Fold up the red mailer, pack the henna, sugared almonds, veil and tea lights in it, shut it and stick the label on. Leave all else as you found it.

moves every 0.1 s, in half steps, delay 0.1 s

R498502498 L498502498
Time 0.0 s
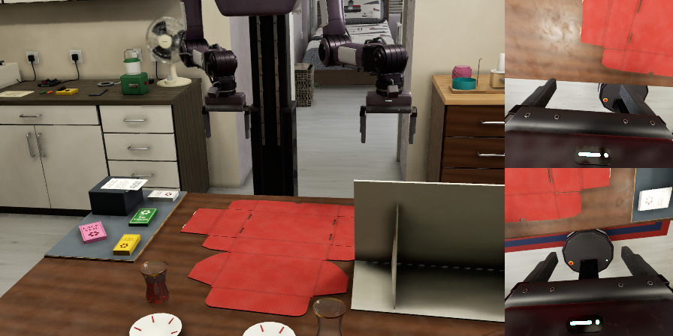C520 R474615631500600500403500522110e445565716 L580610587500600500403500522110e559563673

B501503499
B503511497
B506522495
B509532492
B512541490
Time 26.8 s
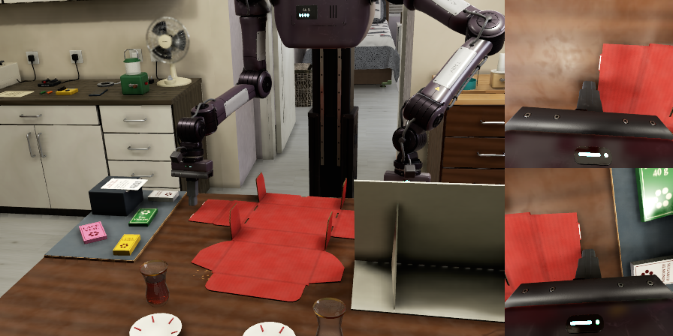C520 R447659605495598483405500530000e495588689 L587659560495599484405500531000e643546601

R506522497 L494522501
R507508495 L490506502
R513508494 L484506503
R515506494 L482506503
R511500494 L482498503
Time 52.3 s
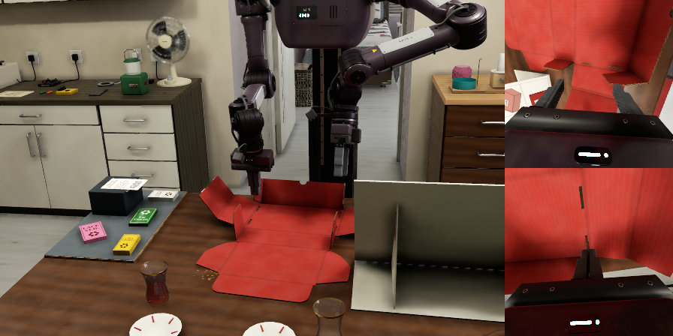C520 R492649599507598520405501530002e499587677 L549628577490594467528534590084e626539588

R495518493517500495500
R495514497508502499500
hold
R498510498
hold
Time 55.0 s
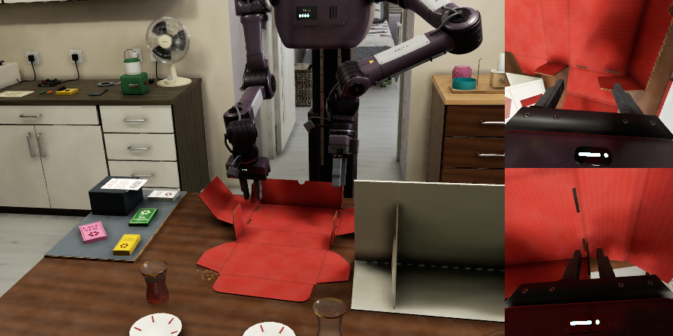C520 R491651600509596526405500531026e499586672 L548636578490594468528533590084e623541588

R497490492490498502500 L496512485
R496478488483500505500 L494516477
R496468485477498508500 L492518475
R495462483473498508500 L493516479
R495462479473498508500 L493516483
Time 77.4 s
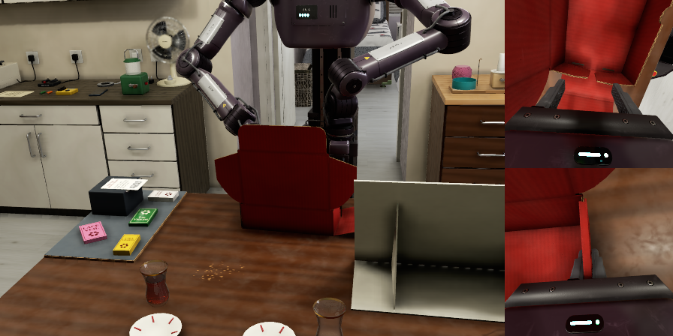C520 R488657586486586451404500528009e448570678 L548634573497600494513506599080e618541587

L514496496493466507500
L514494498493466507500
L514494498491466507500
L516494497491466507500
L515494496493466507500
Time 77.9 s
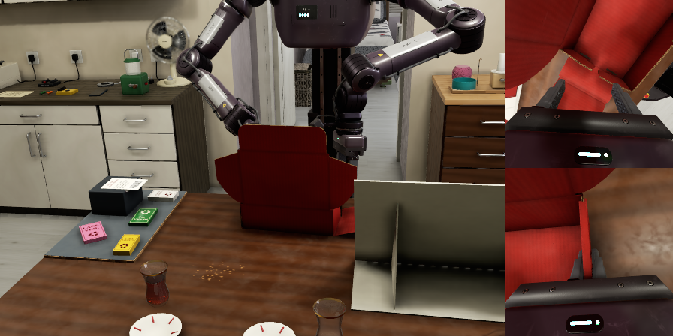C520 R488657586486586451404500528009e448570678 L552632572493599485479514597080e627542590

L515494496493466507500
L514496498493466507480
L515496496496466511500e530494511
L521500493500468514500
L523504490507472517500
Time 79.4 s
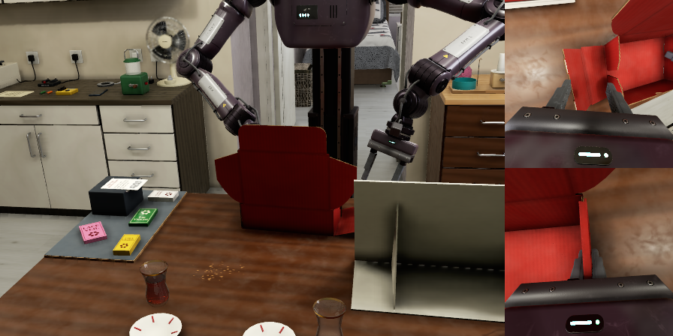C520 R488657586486586451404500528009e448570678 L572632566459591489417468546060e657536608

L522506486514476522500
L524508486514478522500
L524514486514480524500
L520524489517490528500
L521532491517498530500
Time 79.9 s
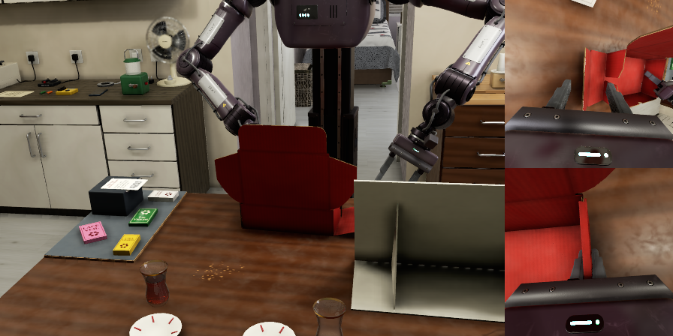C520 R488657586486586451404500528009e448570678 L578635563441580492421444524060e661536613

L519536493517504532500
L519538493515506532500
L517536493515506530500
L515532494515506528500
L511524494511504520500
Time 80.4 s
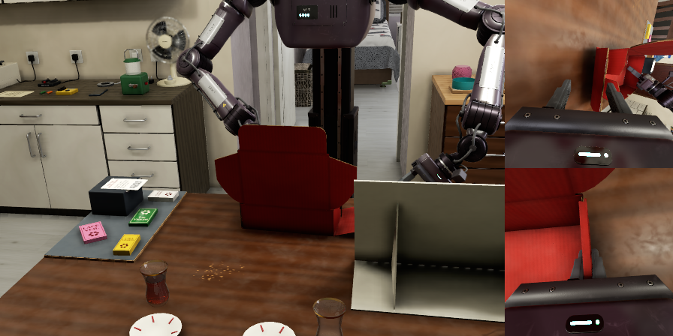C520 R488657586486586451404500528009e448570678 L584644562420560506442420517060e653546610

L508516497506502511500
L501508496503502506500
hold
L498502498
hold
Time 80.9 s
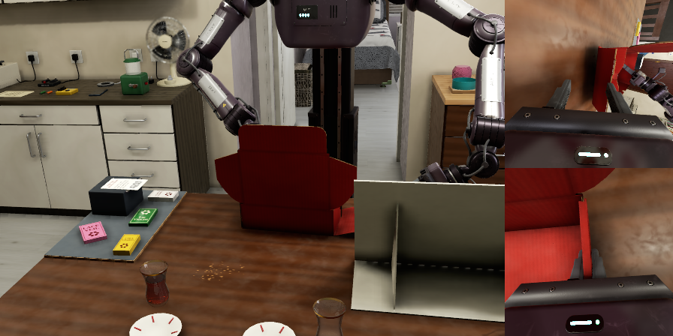C520 R488657586486586451404500528009e448570678 L585646561417554509447416515060e650548608

L498504498
L493512497501500504500
L484522499501500508500
L466524503503500508500
L451522508503500506500
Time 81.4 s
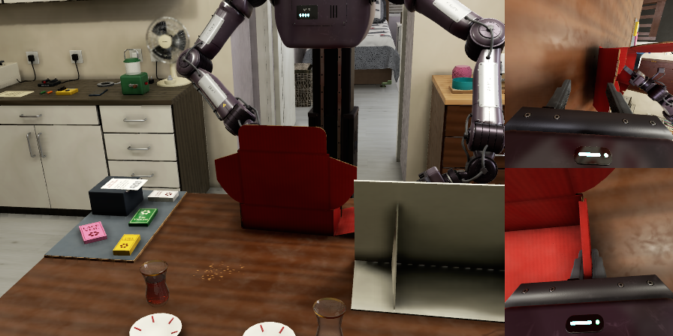C520 R488657586486586451404500528009e448570678 L582649562414550510451414514060e646553607

L439514512501500504500
L432508517
L432506517e496506503
L434504517
L445498513499500496500
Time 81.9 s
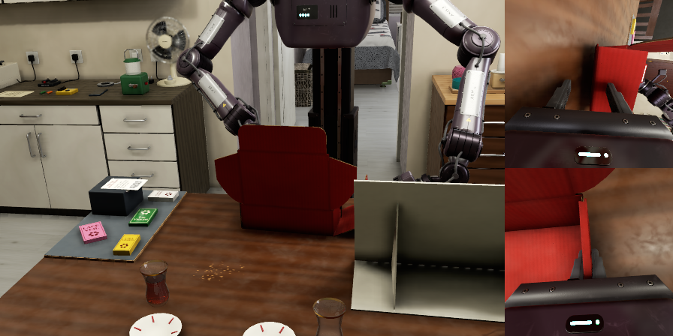C520 R488657586486586451404500528009e448570678 L564651567413549510453413514061e642556608

L457488511499500492500
L463474510496498485500
L465464510493496479500
L465466508488494474500
L462476506483492472500
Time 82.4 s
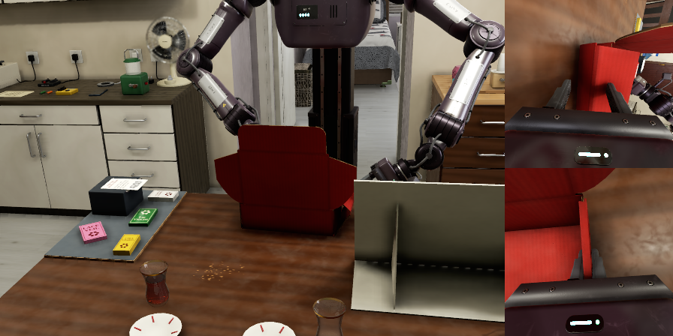C520 R488657586486586451404500528009e448570678 L555643569421562504440422517060e649551609

L462484502480490475500
L466490501478486475500
L468494501478486475500
L472498500478488477500e491504493
L473502498476490477500
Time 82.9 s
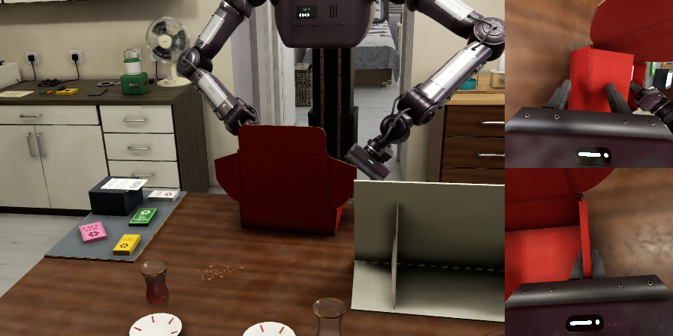C520 R488657586486586451404500528009e448570678 L546640571438577481421443523060e649551609

L475504498476490475500
L478506499478492475500
L482508501480494479500
L488506500485494484500
L492506499492496489500
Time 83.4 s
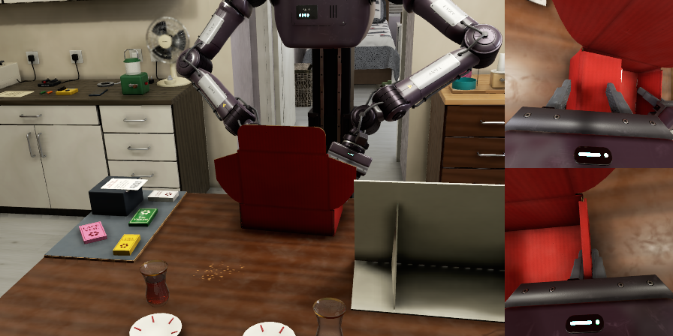C520 R487657586486586451404500528009e448570678 L541640571456581461410464526060e643556608

hold
hold
L498504498
hold
L498504498500500498500
L497506496497500494500
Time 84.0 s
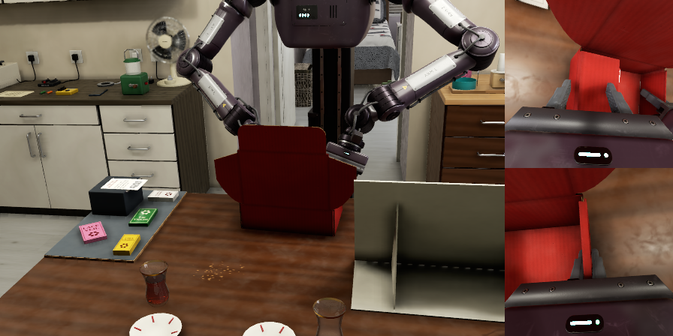C520 R487657586486586451404500528009e448570678 L541640571459582460409467526060e642556608

L497506496494500491500
L495510497492500485500
L495514497488500478492
L495522497489500471500
L497532496491500469482e453520485
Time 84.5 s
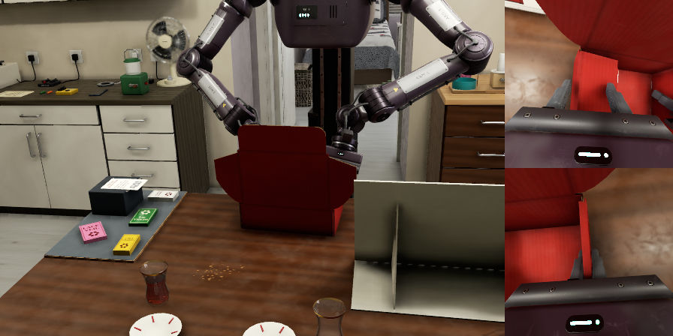C520 R487657586486586451404500528009e448570678 L540644571475584452405488528060e636560606

L501536496492500475500e460514488
L509534493495498483463e475510494
L512536496499500492500
R499512496492498501500 L512536498502502500490
R501512496 L508534499502502502492
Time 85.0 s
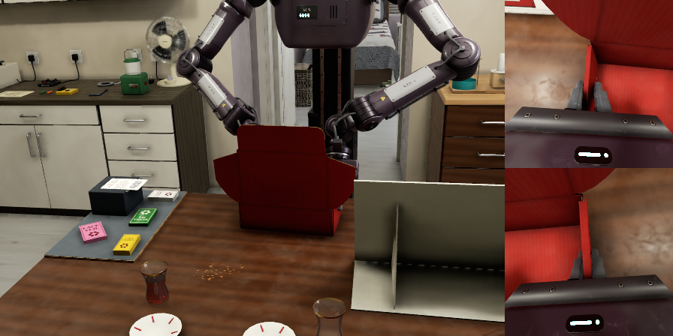C520 R487657586486586451404500528009e448570678 L543651570484584449404500529018e630562604

L512530496
L511520494
hold
L507514495
L505518495
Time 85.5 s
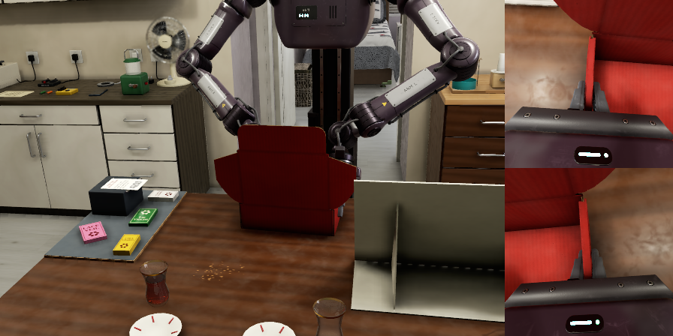C520 R487657586486586451404500528009e448570678 L545654570484584449404499529011e630562604

L503526495502498498497
L504528497
L504532497
L504536497502502500500
L504538497
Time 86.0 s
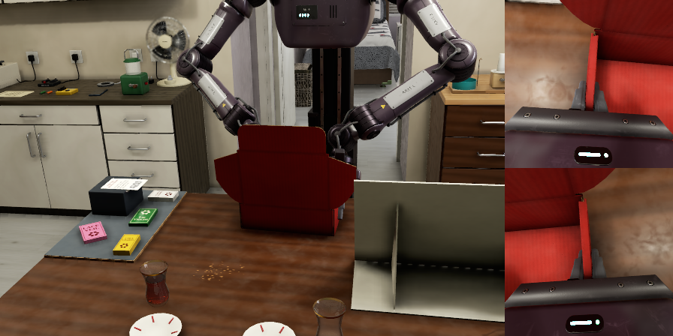C520 R487657586486586451404500528009e448570678 L545656569485584448404500528009e628563605

L504538497
L504538497
R499512496492498501513 L504536497500502502513
R499500496 L503526495
R499486496494500501540 L503514495
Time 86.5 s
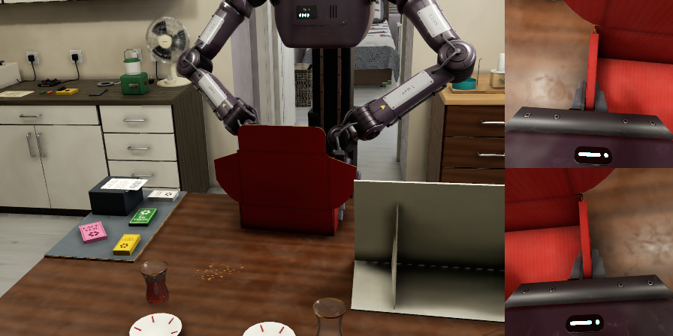C520 R487657586486586451404500528011e448570678 L545657570486585450404500528009e629564605

R499466496494500501539 L503496495e509488494
R501452496494500501500 L503476495496500503530e513482494
R500454498 L499458496
R500466500 L498454498
R500484500 L500464498
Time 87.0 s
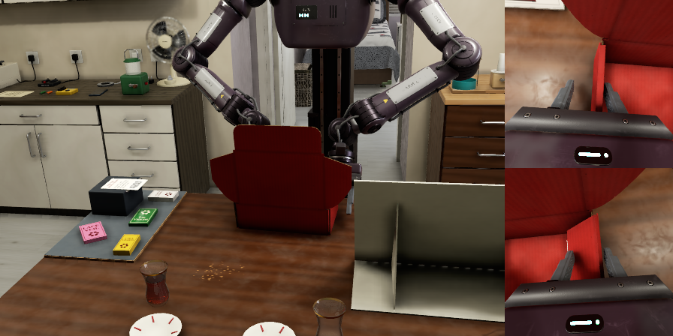C520 R487646586486584448404501528050e444567681 L545649569485585449404499528051e632561605

R497496496 L499474496
L498488498
hold
L500502498
hold
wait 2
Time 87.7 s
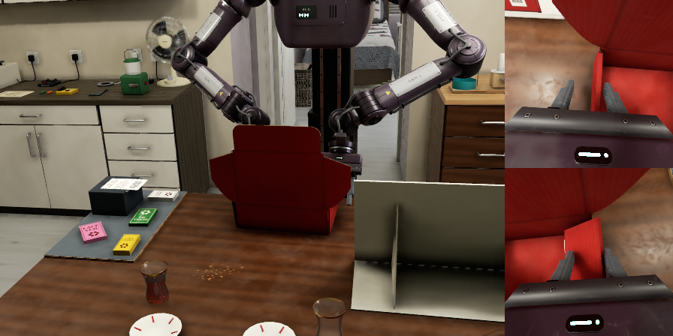C520 R487645586485584448404501528050e444567681 L545645569484585449404499528051e634560605

R500504500
L500504500
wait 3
R504516497500500500492 L490512502500500500471
R505528495500498500467 L482522503500500500460
R495534497 L484530503500498500460
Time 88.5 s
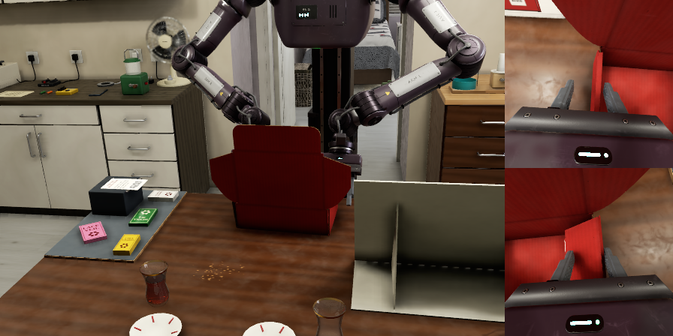C520 R488647586486584448404501528050e445568680 L544647570484585449404499528051e632561605

R482536501502500500460 L490534502500498500460
R480532503 L496534501
R482526503 L500528498e487502494
R486526502 L501520496500500498463
R488526502503500504500 L503514495
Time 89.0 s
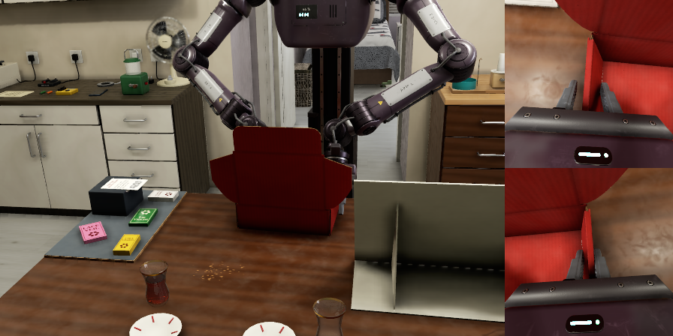C520 R486651586487584447404503527015e445568681 L541653571484584449404498528026e627563604

R488534502e501500492 L507520495
R488542502 L503526495502500498500
R490550502 L501534496
R490554502 L501542496
R492554503 L501546496503500495495
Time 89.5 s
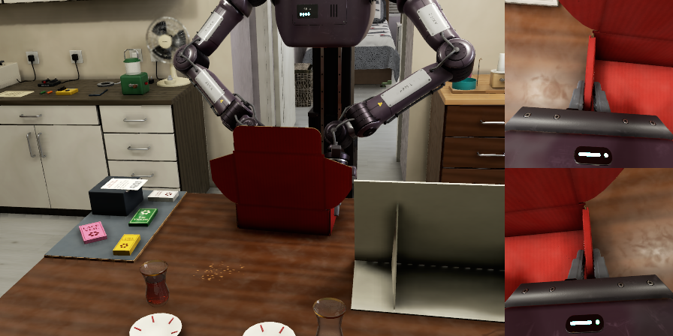C520 R485655586486583446404502527014e446568679 L542655571484584448404498527015e626563604

R492548503 L504542497
R492550503 L504546497
R492550503 L502548498
R492548503 L502548498
hold
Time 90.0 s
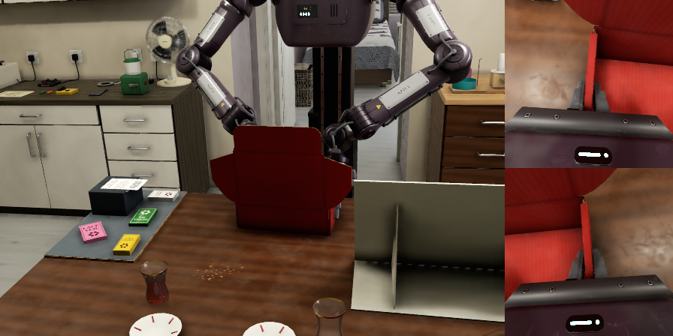C520 R485656586486584448404501528012e447569678 L542656571485585449404499526013e625564605

R497506492500500500500 L497506492500500500500
L495504493500500500500
hold
hold
hold
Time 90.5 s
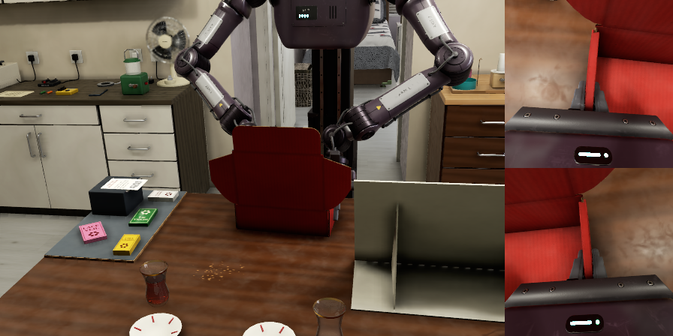C520 R484656586485585450404500529010e446569679 L542656570486586450403500526010e626565605

R502500498496498501512 L498498500496500501512
R502494498 L498492500
R502494498 L496492499
hold
hold
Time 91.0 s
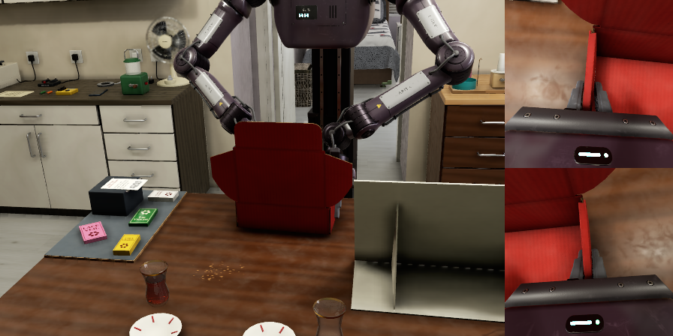C520 R485655586486585449404501528014e446568679 L541655570486585449403500526023e627564605

L499502496500500500500
hold
R498502498
hold
hold
hold
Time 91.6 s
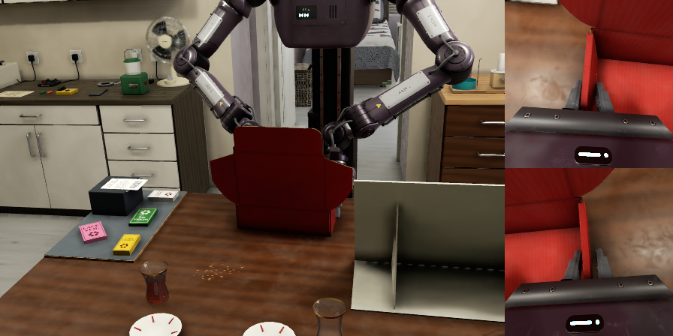C520 R485655586486584448404501528023e446568679 L541655570486585449403499526023e627564605

hold
L502504498
hold
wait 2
R502508498500500500496 L504508497500502500496
R502514498 L505514495498502500500
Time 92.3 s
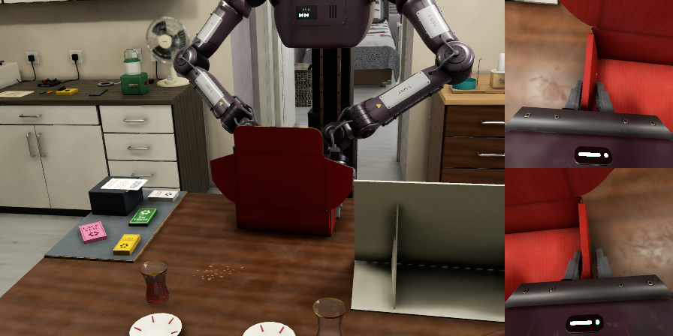C520 R485655586486584448404501528022e446568679 L542655570485585449404499527023e627564605

R502516498500498500500 L505516495
R502520498500498502500 L505516495498502498500
R502518498498498502500 L507516495
R499516496498498502496 L507516495498500500500
R500516498
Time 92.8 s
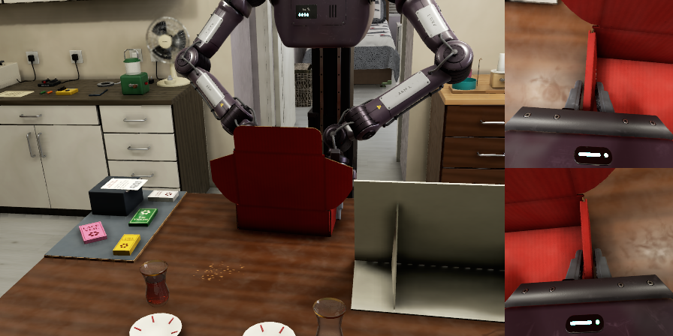C520 R485656586487585448404501526015e447569679 L542656570485585449404500527023e627564605

R500516498498500502496
L505514495498502500496
R499516496498500502497 L505514495498502500496
L507514495496500501496
hold
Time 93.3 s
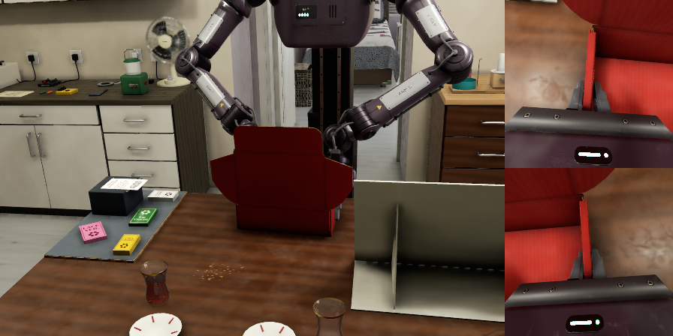C520 R485656586486585449404500527009e447569678 L542656570485585449404500527013e627564605

L505514495498502500497
R501516496496500501497
L503514495496502501497
hold
hold
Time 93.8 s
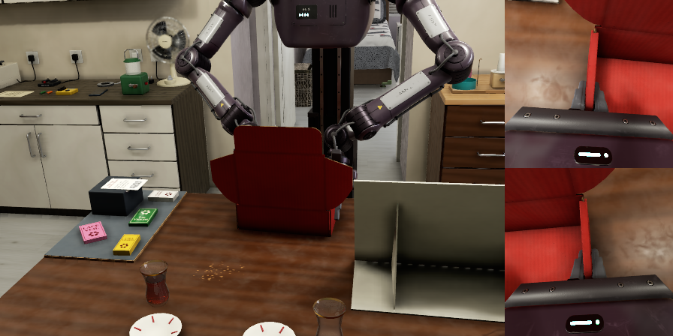C520 R485656586486585449404500527009e447569678 L543656570486585449404500527009e627564605

L501516496
R501520496 L501520496498502500497
R501526496 L501524496
R501532496 L501530496
R501536496 L501536496
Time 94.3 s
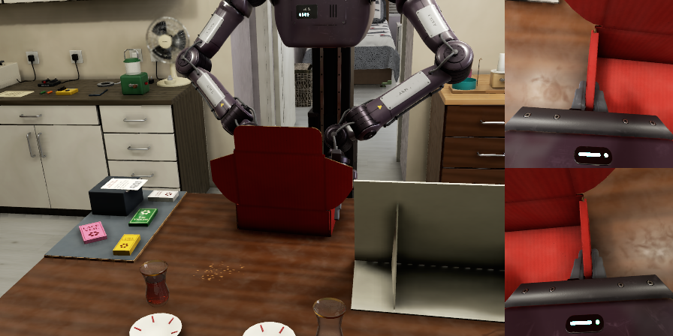C520 R485656586486585449404500527009e447569678 L543656570486585449404500527009e627564605

R501540496 L501540496e489500494
R501542496
hold
L502542498
hold
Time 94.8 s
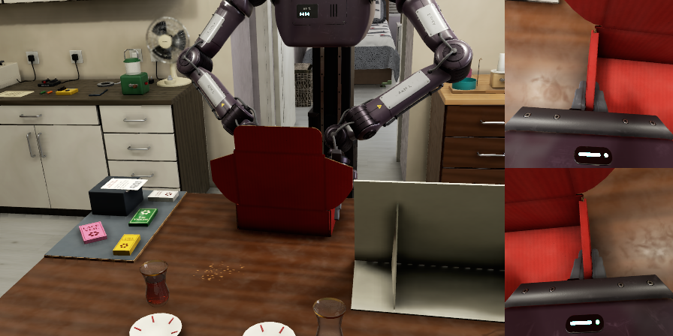C520 R485656586486585449404500527009e448569678 L543656570485584449404500527009e626564605

hold
hold
hold
hold
hold
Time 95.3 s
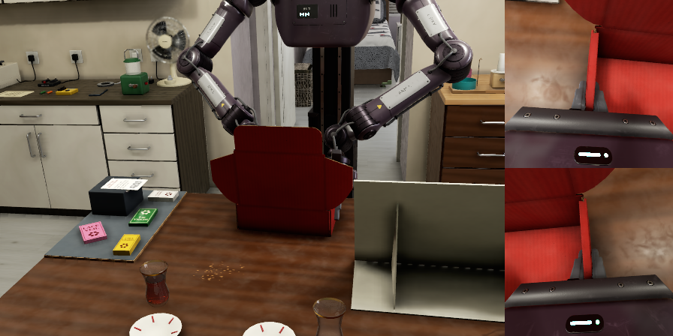C520 R485656586485584449404500527009e448569678 L543656569485584448404500527009e626564605

hold
R501542496498498500504 L502540498498502500504
hold
hold
hold
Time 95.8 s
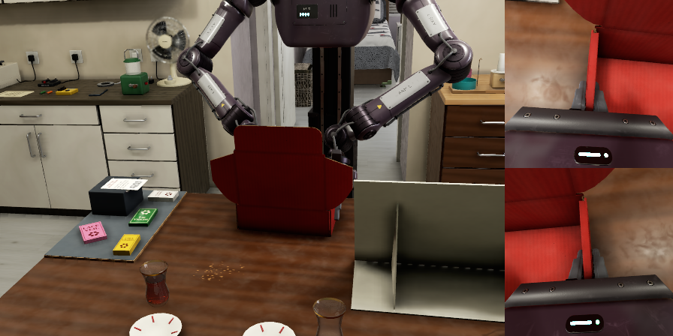C520 R485657586487585449404501527013e448570678 L542657570485585449404500527013e626564605

R499536496
L503536495
hold
hold
R499536494 L503536493
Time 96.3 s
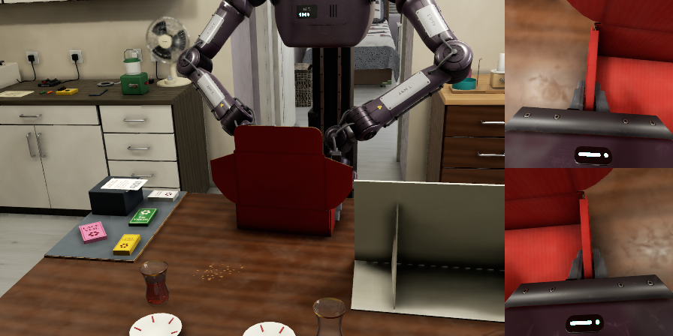C520 R485657586487585450404501526013e448570678 L542657570485586450404499527013e626564605

R499538494494500503497 L503538493494500499497
hold
hold
R497538494 L503536493492500501497
hold
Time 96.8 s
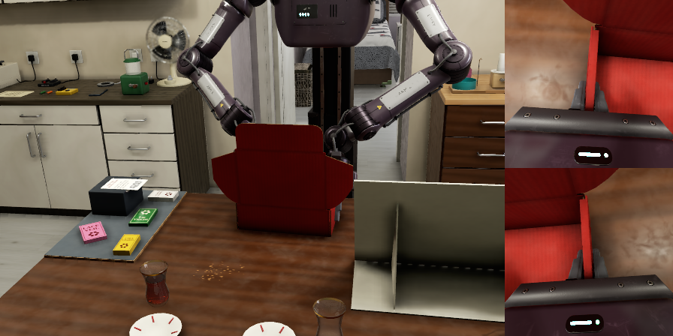C520 R485657586487586450404501526011e448570678 L543657570486586451404500527009e626564605

R499538494492500503497 L501536494
hold
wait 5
R501538494492498501507 L501536494492502501507
hold
hold
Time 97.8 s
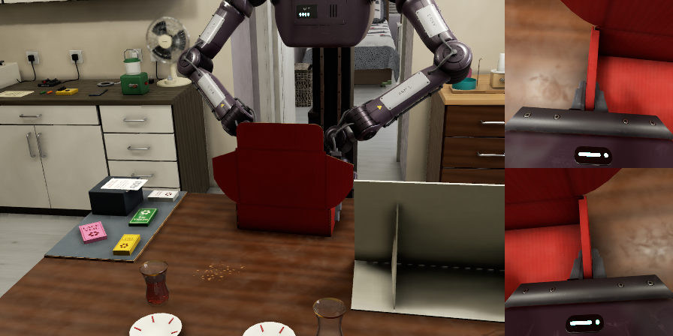C520 R485657586486586450404500527009e448570678 L543657570486586451404500527009e626564605

hold
hold
hold
R499534496494500503506 L503532493492500499506
R499524496 L503520493
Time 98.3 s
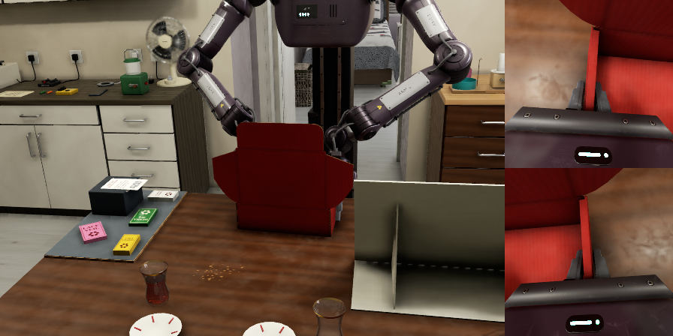C520 R485657586487585450404501526022e448570678 L542657570485586451404499527022e626564605

R499508494 L503504493492502501500
R499486494e485486504 L501486494
R499468494492500501528e481480505 L501466494492500501528
R502456498 L498454498
R500458500 L498458500
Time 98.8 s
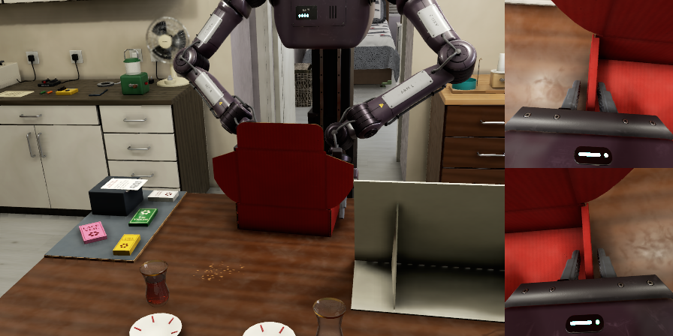C520 R485650585487584448403501526050e444567680 L543650569486584448404500527050e630562605

R500470498 L498470500
R499484496 L498484498
hold
hold
hold
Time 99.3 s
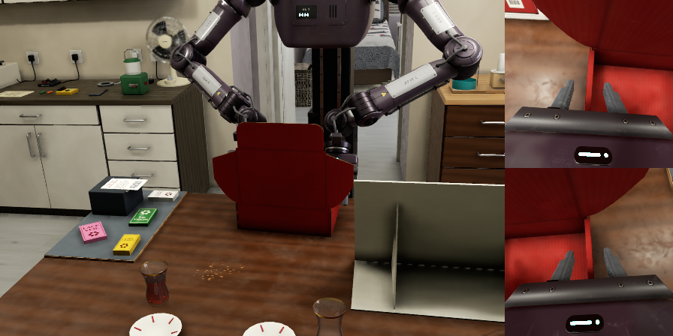C520 R485645585486584447404501526050e443566681 L543645569485584448404500527050e631561605

R500504500 L500504498
R500498500 L500498498
R500488498 L500486498
R496472503500500500484 L506472499502500500484
R494460511502500500500 L516458501e527488504
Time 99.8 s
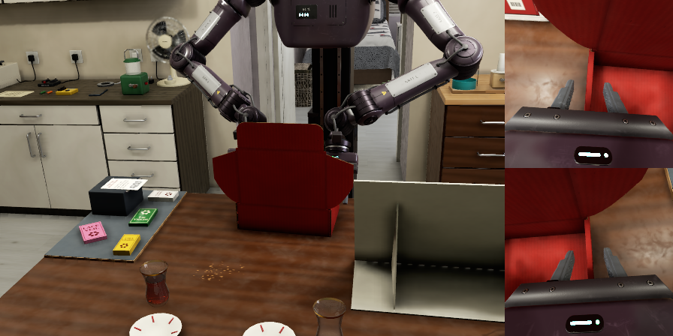C520 R485643585486584447404501526050e442565682 L543643569485584448404500527050e633561606

R482458529504502499500 L538458508504502499500
R467468550506504499500 L565470514506504499500
R456476570510504498500e466460552 L586478519508504497500
R452478579510504496500 L594478520510504496500
R451478577510504496500 L592480520510504496500
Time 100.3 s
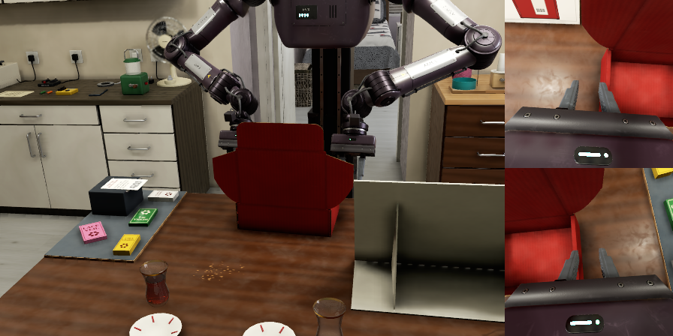C520 R477632599486587452404500529034e434556695 L560632573485587453405500530034e651551611

R456482570510504496500 L586482519510502496500
R464486554508502499500 L569486513508502497500
R477492534506502499500 L544492507
R486498516 L523498502502502500500
R495502505 L508502499
